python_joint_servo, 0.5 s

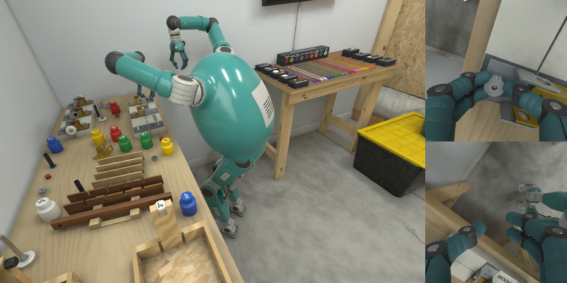R joints 133 85 -72 127 -57 98 75, 355 -200 1062, 1 0 -100, -100 1 0, 25, tips 0 -22 145, 12 20 147, -12 20 147. L joints 131 33 -95 81 -69 77 133, 513 -38 915, 0 0 -100, 47 88 0, 13, tips 0 16 144, 12 -14 146, -12 -15 145. Torso joints 400. Base. Camera -387 948 1443, 36 -73 -57, -92 -40 -7
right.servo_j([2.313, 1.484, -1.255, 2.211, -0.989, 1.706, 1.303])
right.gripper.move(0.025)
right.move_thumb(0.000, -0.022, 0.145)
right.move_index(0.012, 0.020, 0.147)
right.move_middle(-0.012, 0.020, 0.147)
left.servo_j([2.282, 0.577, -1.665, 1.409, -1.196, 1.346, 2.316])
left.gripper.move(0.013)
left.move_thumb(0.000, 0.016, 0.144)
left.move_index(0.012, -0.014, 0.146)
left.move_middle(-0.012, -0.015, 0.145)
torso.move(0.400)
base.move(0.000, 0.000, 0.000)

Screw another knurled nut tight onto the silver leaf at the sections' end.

right.servo_j([2.313, 1.485, -1.255, 2.212, -0.989, 1.705, 1.304])
right.gripper.move(0.024)
right.move_thumb(0.000, -0.021, 0.145)
left.servo_j([2.270, 0.573, -1.642, 1.406, -1.220, 1.363, 2.109])
left.gripper.move(0.000)
left.move_thumb(0.000, -0.022, 0.118)
left.move_index(0.012, 0.017, 0.128)
left.move_middle(-0.012, 0.016, 0.128)
